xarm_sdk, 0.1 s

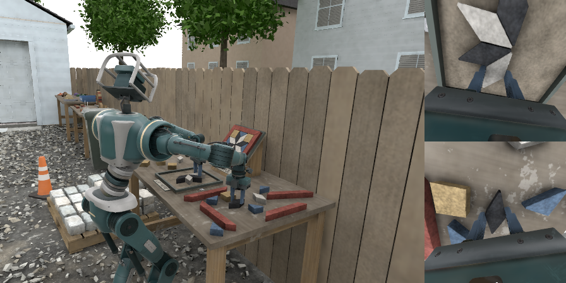R 357 -426 35, 1 0 -100, 18 -98 0, 40. L 463 -44 46, 1 0 -100, 26 97 0, 40. Base. Camera -683 -1189 623, 72 65 -23, 68 -74 3
right.set_servo_cartesian([356.6, -426.1, 34.7, -179.8, -0.3, 10.2])
right.set_gripper_position(309)
left.set_servo_cartesian([462.7, -44.4, 46.1, 179.8, 0.3, 165.1])
left.set_gripper_position(309)
base.move(0.0, 0.0, 0.0)

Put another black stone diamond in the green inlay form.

right.set_servo_cartesian([356.5, -426.1, 35.2, -179.8, -0.3, 10.2])
right.set_gripper_position(234)
left.set_servo_cartesian([462.6, -44.5, 46.4, 179.9, 0.3, 165.1])
left.set_gripper_position(233)
